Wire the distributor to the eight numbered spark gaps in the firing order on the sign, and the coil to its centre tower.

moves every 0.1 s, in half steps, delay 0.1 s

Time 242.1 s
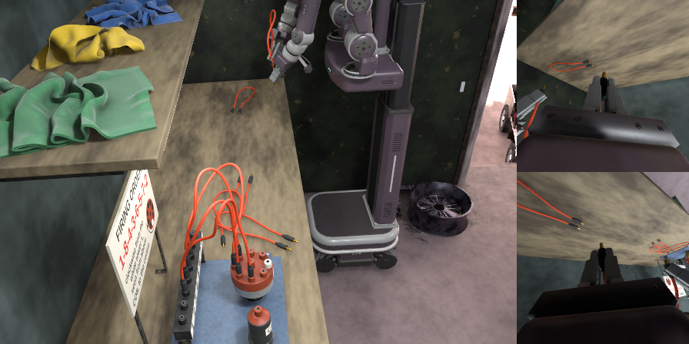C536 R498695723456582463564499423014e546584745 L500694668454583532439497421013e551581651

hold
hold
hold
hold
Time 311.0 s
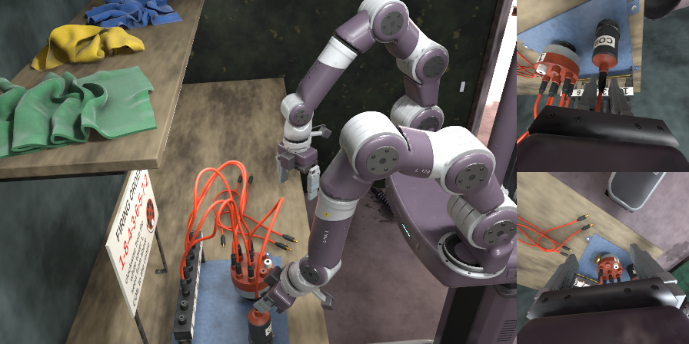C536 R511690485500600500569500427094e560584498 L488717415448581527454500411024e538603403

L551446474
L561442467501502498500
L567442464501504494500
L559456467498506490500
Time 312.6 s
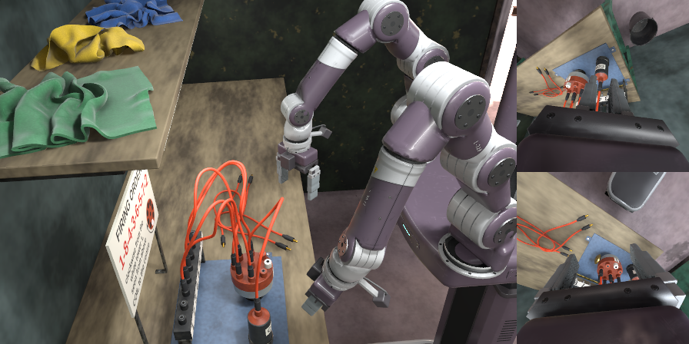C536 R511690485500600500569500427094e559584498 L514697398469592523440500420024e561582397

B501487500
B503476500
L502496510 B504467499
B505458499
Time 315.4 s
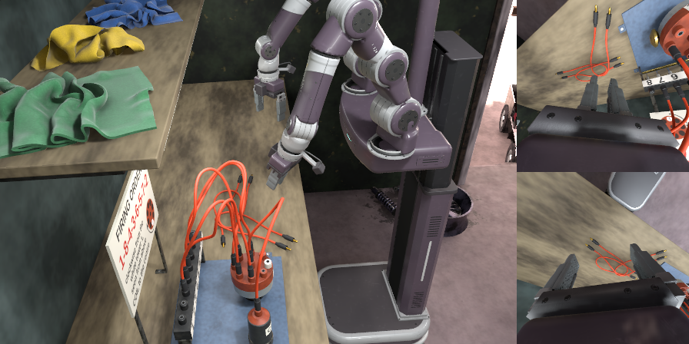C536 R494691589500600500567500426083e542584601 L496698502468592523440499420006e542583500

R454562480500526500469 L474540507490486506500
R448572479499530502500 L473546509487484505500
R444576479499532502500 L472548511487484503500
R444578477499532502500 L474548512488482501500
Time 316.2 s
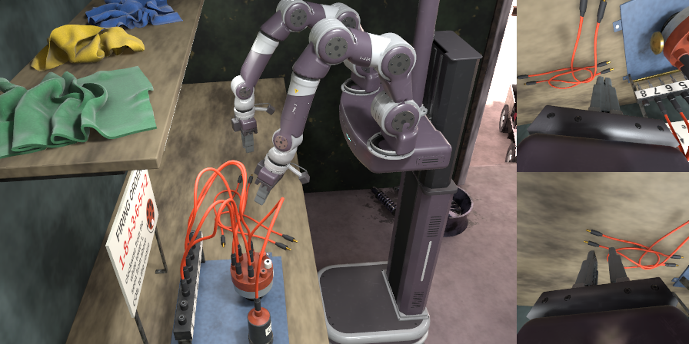C536 R473721580501600501531500405023e515609592 L484718506464593501459485410001e533600509

R444576477499534502500 L477550515497478487500
R446574478499532502500 L478550514499476484500
R450568480499530502500 L478550514501476480500
R461554483499524502500 L477550515503474479500
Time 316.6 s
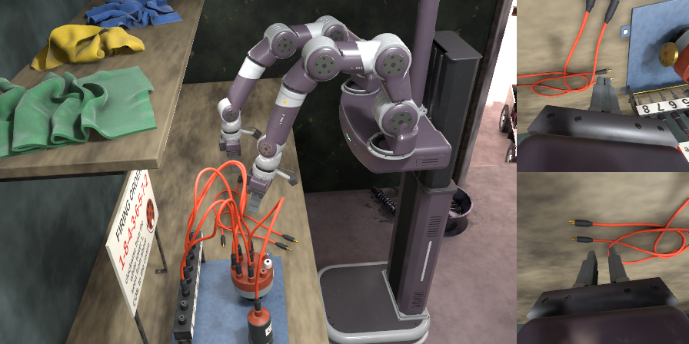C536 R461737575501600500507500400023e505628588 L479729508475597493473486405001e527612514

R472536489498516504500 L477550515507474481500
R485516495498508504500 L481546515510472480500
R496504498 L483542516512474481500
L486532515511480487500
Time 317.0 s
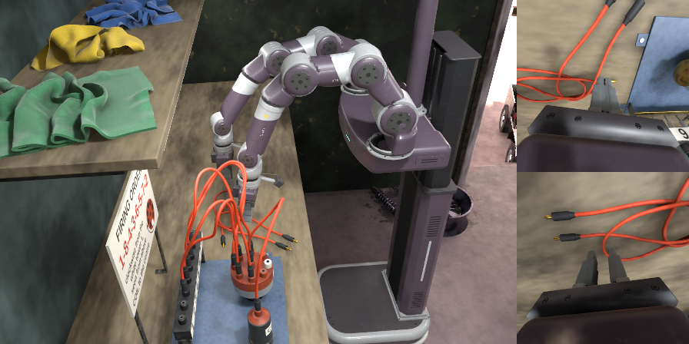C536 R454746572501600500494500400023e501639587 L474740511492599494491493401001e514623515

L490520511508486493500
L496508504506492496500
L499502502
hold
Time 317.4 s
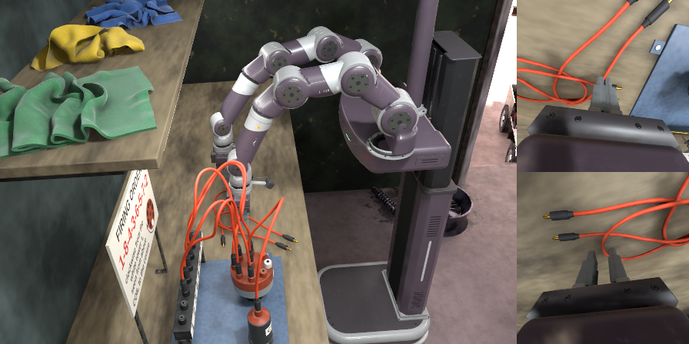C536 R454746572500600500494500400023e501639587 L471746514500600500502500400001e510630515

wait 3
L503498499
L503496499
hold
hold
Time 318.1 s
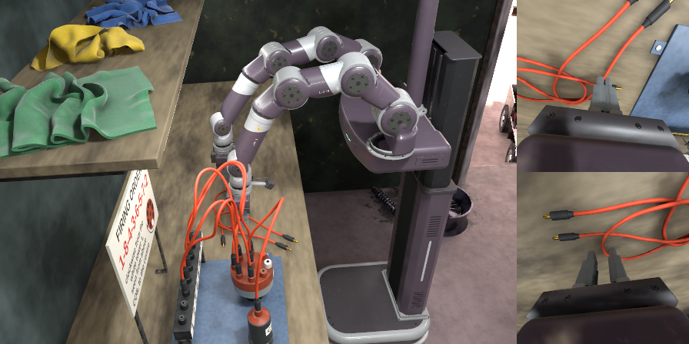C536 R454746572500600500494500400023e501639587 L471746514500600500502500400001e510630514

hold
R502512501502504501500 L503516499
R502526501502508501500 L502530496
R502534501500510500500 L502534496
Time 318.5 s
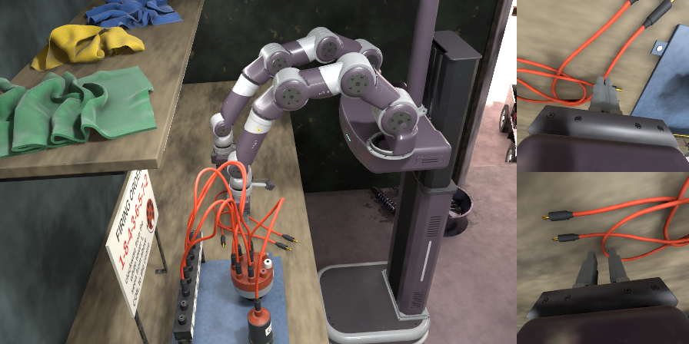C536 R454748572500600500492500400023e501640587 L471748513500600500502500400001e510631514

R500532500500508500500 L501528498
R502526501500506500500 L502522501
R504520500 L502514501
R504518500 L502510501
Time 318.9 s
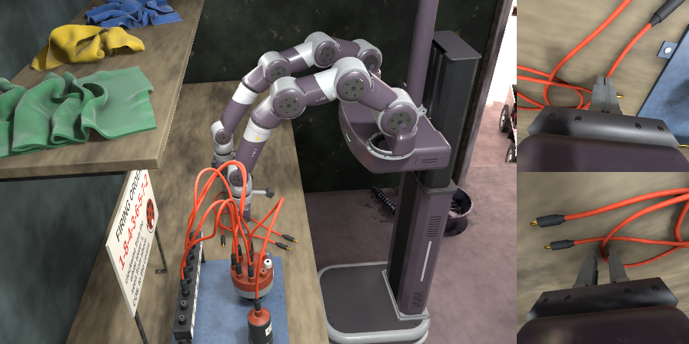C536 R454755572500600500487500401023e500647586 L471754513500600500502500400001e508637514

R502516501 L502510501
R502510501 L502512501498500499500
L503512499
hold
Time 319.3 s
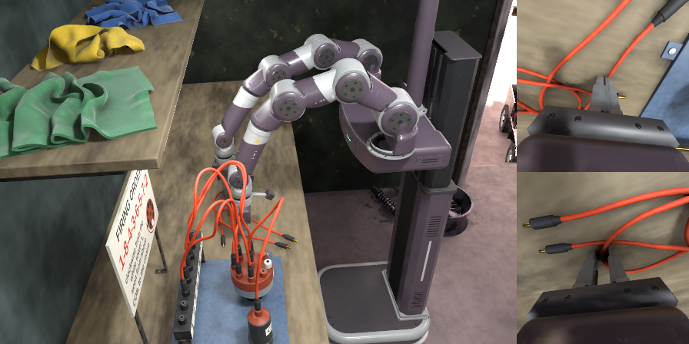C536 R454758572500600500487500401023e500650586 L471756513500600500502500400002e507639514

R500500500500500500477 L504508497
hold
hold
hold
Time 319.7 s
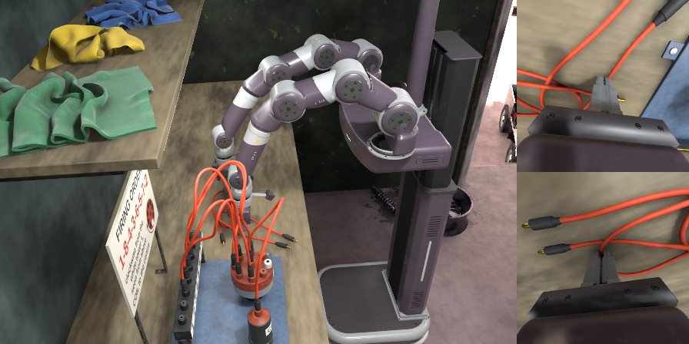C536 R454758572500600500487500401006e500650586 L471756513500600500502500400002e507639514

hold
R502498501
hold
hold
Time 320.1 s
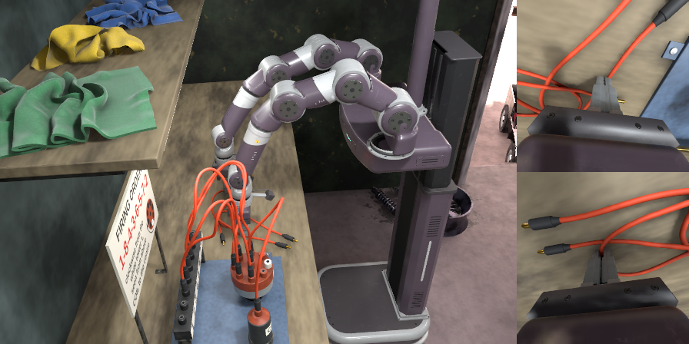C536 R454758572500600500486500401006e500650586 L471757513500600500502500400002e507639514

hold
hold
hold
R500482509 L505508498
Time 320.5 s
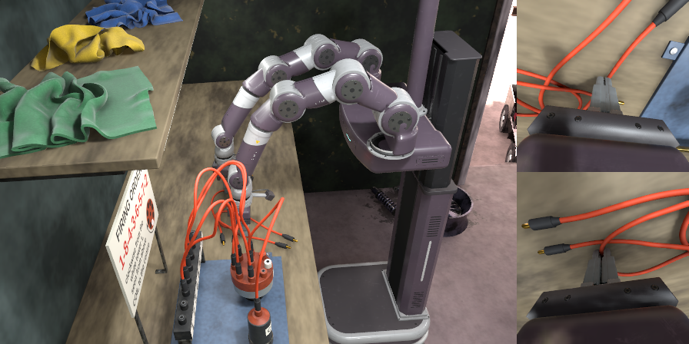C536 R454758572500600500486500401006e500650586 L471757513500600500502500400002e507639514

R498466517 L505510498
R497460525
R495462533 L505510498
R490468547
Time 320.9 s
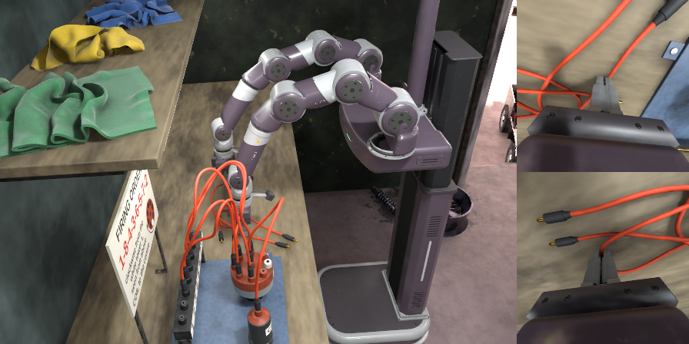C536 R453752575500600500486500401007e500645588 L471757513500600500502500400002e507640514

R488474556
R486478564
R484480568
R484480568 L505510498500500500500
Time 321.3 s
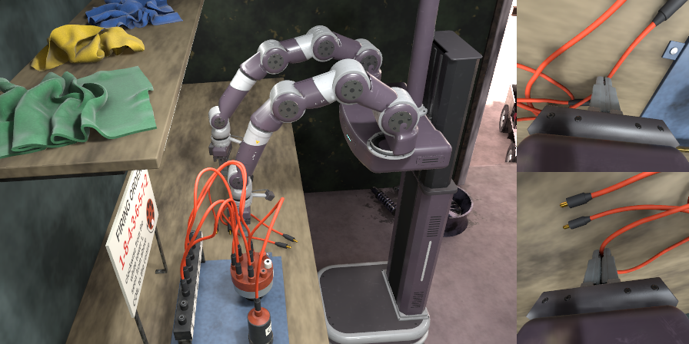C536 R451747587500600500486500401007e499641595 L471757513500600500502500400002e507640514

R484480568
R485478566
R483476565502500501500
R484470568
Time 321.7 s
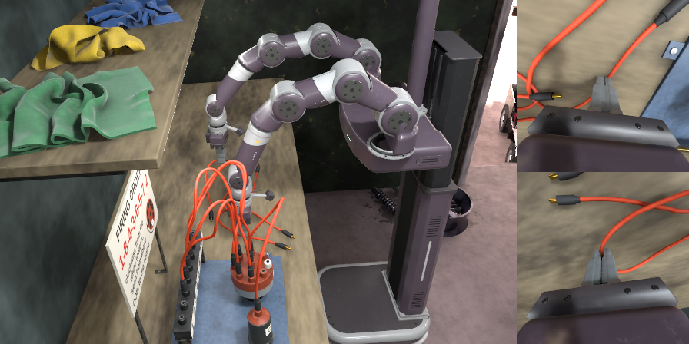C536 R447743601500600500487500401006e498638604 L471757513500600500502500400002e507640514

R484466568
R482462567
R483462565
R488466556
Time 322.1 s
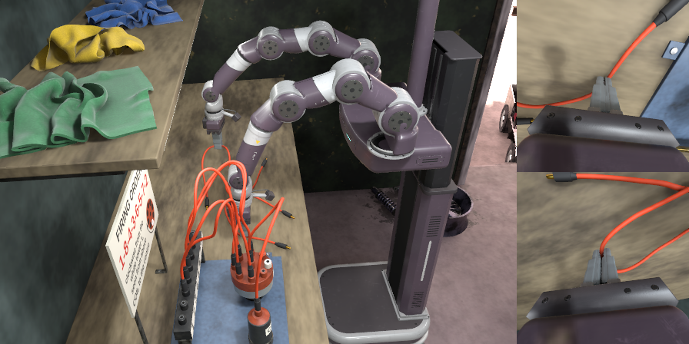C536 R443736616500600500487500401006e498636612 L471757513500600500502500400002e507640514

R490472542
R496484522
hold
hold
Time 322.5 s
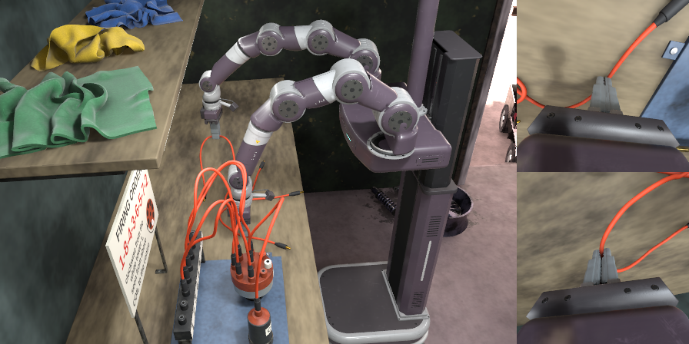C536 R441731624500600500487500401006e498634617 L471757513500600499502499400002e507640514

hold
R501498498
hold
R499496497
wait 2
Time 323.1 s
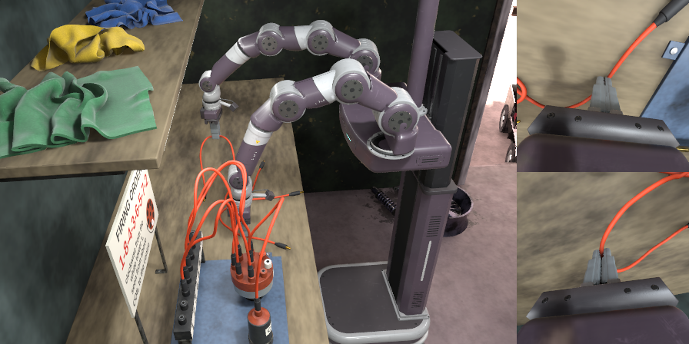C536 R441731624500600501487500401006e498634617 L471757513500600499502499400002e507640514

hold
R504480493 L505490498
R505460485 L505468498
R510440480 L505438498
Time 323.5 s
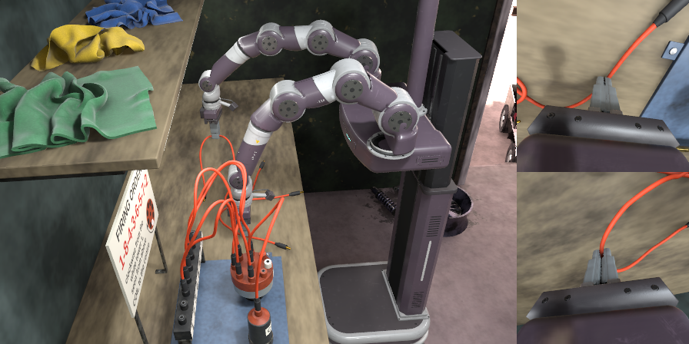C536 R441730623500600501487500401006e498633617 L471756513500600499502499400001e508639514

R515430478500498500500 L509418495497504501500
R521430475497488501500 L513414491492512507500
R525436472496476503500 L517420488485518513540
R527444473498468504500 L520430486482522518540
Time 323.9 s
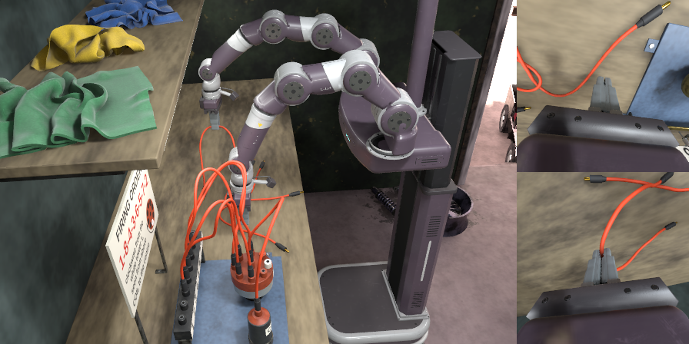C536 R443717618499600500490500400006e502621614 L472741512497600497498497400001e512625514

R528452474497464505500 L521440484481526520540
R529458472497462505500 L521446484486528520540
R528460474499462506500 L522450486489526522537
R528464476499464506500 L524452487492524521500
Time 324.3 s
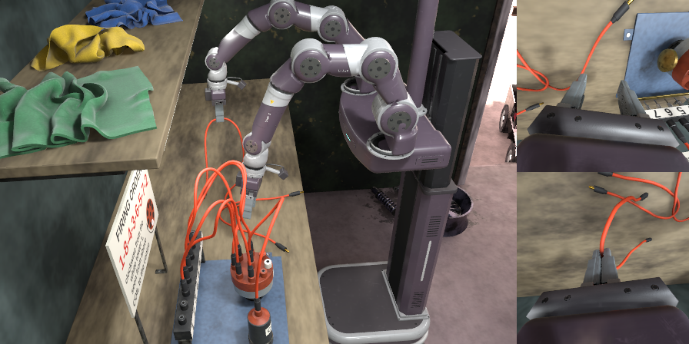C536 R449706613495600498516498401006e509610612 L476728509482597487481484403072e523612516

R528466476499464506500 L523456489496524518500
R528468476499464506500 L523458489499524515500
R528470476499464506500 L526462488502524514500
R528470478501464507500 L525462490505522512500
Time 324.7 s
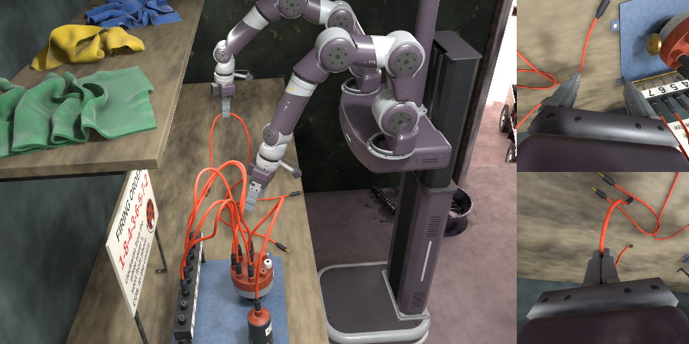C536 R454699608491599495542500409006e516601610 L481719506466593489467477408080e538606514

R528470478501464507500 L527462491507520508500
R527472477501464507500 L527462491510520503500
R526472479501462507500 L529464492513520502500
R526472479503462508500 L529466492514518498500
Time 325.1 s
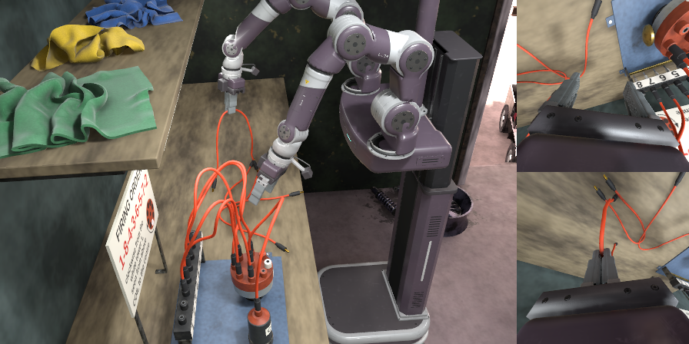C536 R460693603487599493565503424006e524595608 L486710505459591500454479414080e544597510

R528472480503464508500 L529466492514516494500
R528474480503464508500 L530466493516514490500
R526474479501464507500 L529468494517512488500
R526474479503464508500 L524476496514510489500
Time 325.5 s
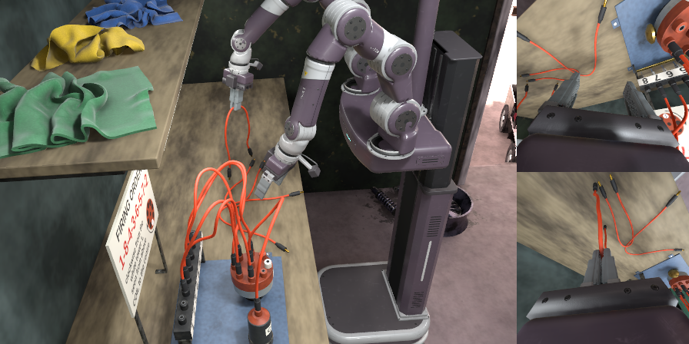C536 R465688598483598491583509445006e531589607 L492703503463591515443490418080e541586503

R528474480503464508500 L518484495509506491500
R528474480503464508500 L512492499
R528474480505464509500 L504496500501500498500
R528474480504464511500
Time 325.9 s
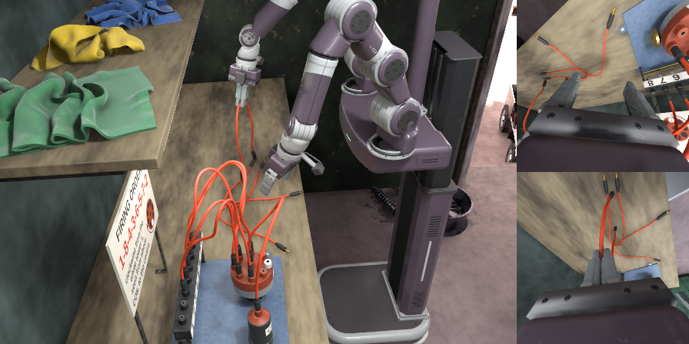C536 R470682594480597488594516469006e538585606 L496699502469592524439500421080e542583500

R528474480504466511500
R526474479505466509500
R525474481505464509500
R527476482505464509500
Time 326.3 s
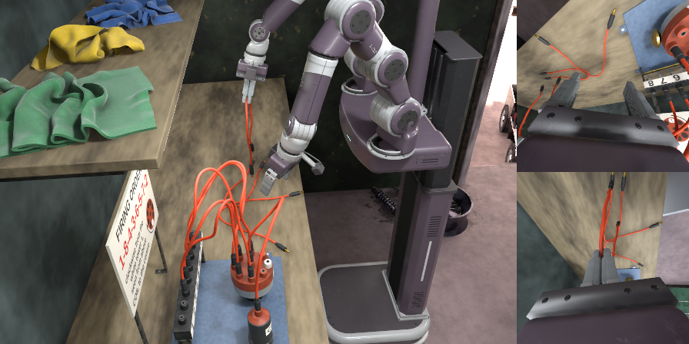C536 R476677589475596485597524495006e547582606 L496699502469592524439500421080e542583500

R528474480505464509500
R528474480506464510500
R525474481505466512500
R527476482505466512500e532486502
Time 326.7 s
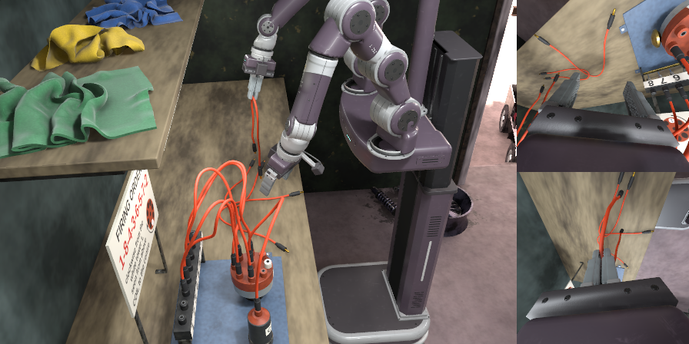C536 R481672585473595482593531522006e554580606 L496699502469592524439500421080e542583500

R527476482505466512500e528480503 Le498498499
R525476481506466510500e528484503
R524478483505468509500e525488503 Le504500502
R520480487503476508500e522492504
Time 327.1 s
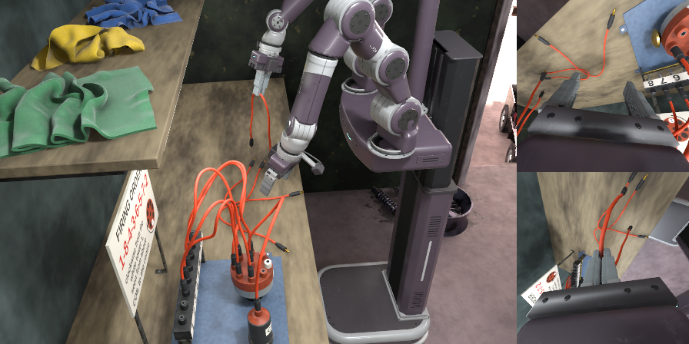C536 R486667581470593479581536546006e561576607 L496699502469592524439500421080e542583500

R513486491504482506500e514492503
R509492495
hold
hold
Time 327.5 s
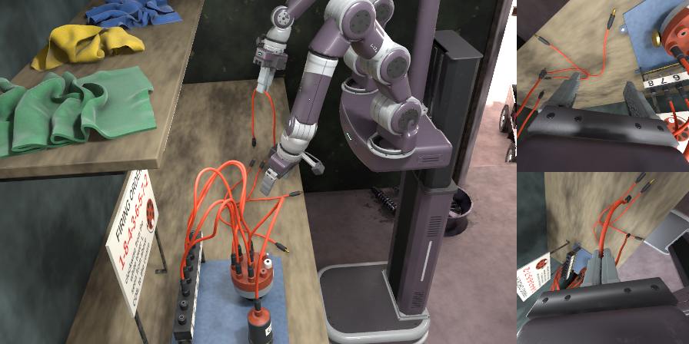C536 R489664579469592477572538557006e564575607 L496699502469592524439500421080e542583500

hold
hold
hold
hold
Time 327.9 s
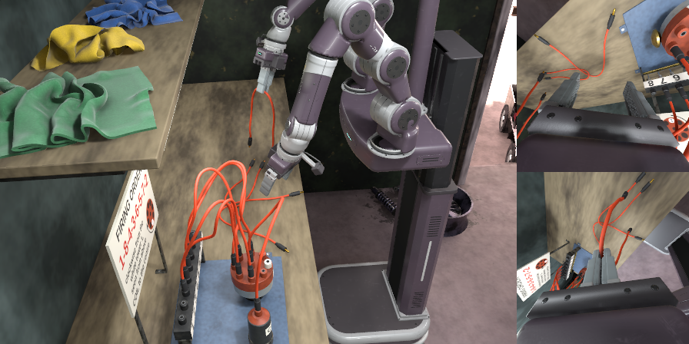C536 R489664579469592477572538557006e564575607 L496699502469592524439500421080e542583500

hold
R503498504
hold
hold
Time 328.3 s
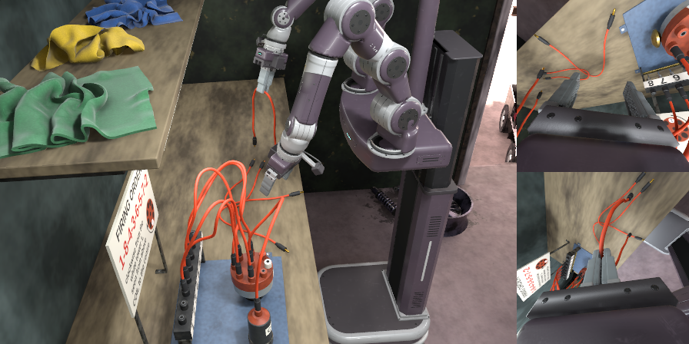C536 R489664579469592477572538557006e564575607 L496699502469592524439500421080e542583500

hold
hold
hold
B500499500
